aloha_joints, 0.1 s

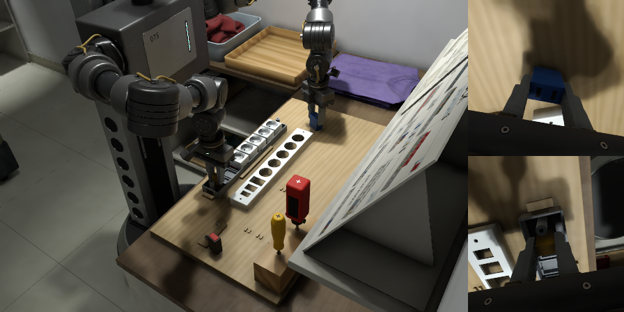R joints 102 24 -114 132 -68 -4 108, 384 -173 824, 0 0 -100, -100 5 0, 23. L joints 103 30 -119 107 -65 5 47, 506 231 820, 1 0 -100, 88 -47 1, 39. Torso joints 649. Base. Camera 971 -884 1659, -45 62 -64, 84 54 -7
[1.805, 0.516, -2.079, 1.864, -1.140, 0.079, 0.823, 0.35, 1.784, 0.413, -1.991, 2.308, -1.193, -0.074, 1.889, 0.21, 0.649, 0.000, 0.000, 0.000]

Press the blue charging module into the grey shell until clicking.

[1.857, 0.519, -2.053, 1.889, -1.176, 0.124, 0.845, 0.01, 1.785, 0.414, -1.991, 2.311, -1.193, -0.073, 1.891, 0.33, 0.649, 0.000, 0.000, 0.000]
